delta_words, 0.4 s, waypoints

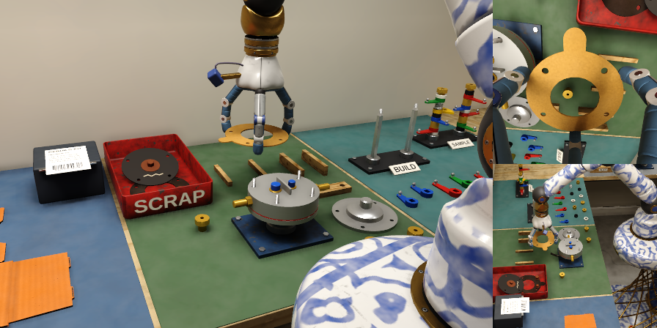R 29 296 780, 0 100 0, 0 0 100, 116, tips 0 -67 147, 58 33 147, -56 33 147. Base. Camera 429, 1 42 91, 100 -3 0

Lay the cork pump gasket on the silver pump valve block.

R right 21 up 7 near 62 ccw 38 close 15t500502500i496498500m504498501 B500500500
